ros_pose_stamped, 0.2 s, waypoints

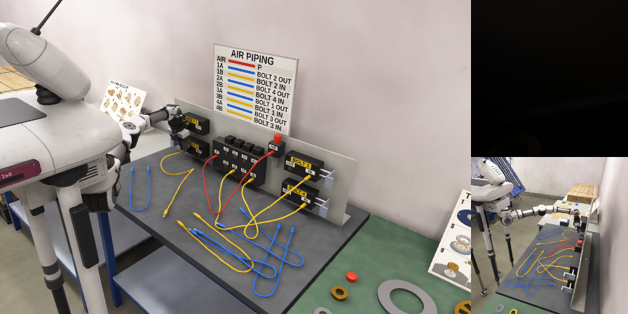R 903 365 926, 26 -1 -97, -1 -100 1, 12. Base. Camera -150 -853 1705, 69 57 -46, 65 -76 4
pose: {position: {x: 0.9031, y: 0.3653, z: 0.9264}, orientation: {x: 0.991, y: -0.005, z: 0.131, w: 0.006}}
gripper: {position: 0.0116}
base: {forward: 0.0000, left: 0.0000, turn_left: 0.000}

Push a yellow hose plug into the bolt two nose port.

pose: {position: {x: 0.9053, y: 0.3681, z: 0.9247}, orientation: {x: 0.991, y: -0.001, z: 0.130, w: 0.001}}
gripper: {position: 0.0270}
base: {forward: 0.0001, left: 0.0000, turn_left: 0.000}
